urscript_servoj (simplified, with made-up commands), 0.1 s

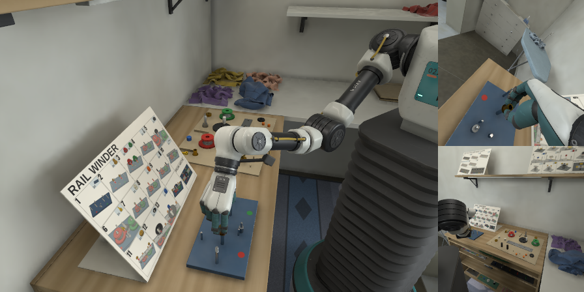R joints 48 -3 63 22 -77 -38, 666 -127 84, 5 3 -100, 76 65 6, 7, tips 16 36 123, 23 59 124, 6 59 125, -10 43 56, -22 42 51. Torso joints 345. Base. Camera 936 279 642, -45 -71 -54, -85 53 0
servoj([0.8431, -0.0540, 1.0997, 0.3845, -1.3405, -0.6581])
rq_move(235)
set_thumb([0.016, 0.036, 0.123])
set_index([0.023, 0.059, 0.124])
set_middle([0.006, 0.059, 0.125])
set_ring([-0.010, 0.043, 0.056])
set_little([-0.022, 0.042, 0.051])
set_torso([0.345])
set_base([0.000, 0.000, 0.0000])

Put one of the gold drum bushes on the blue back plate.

servoj([0.8375, -0.0577, 1.0965, 0.3715, -1.3272, -0.6672])
rq_move(255)
set_thumb([0.015, 0.047, 0.119])
set_index([0.023, 0.055, 0.123])
set_middle([0.005, 0.053, 0.123])
set_little([-0.021, 0.041, 0.052])
set_base([0.000, 0.000, -0.0003])
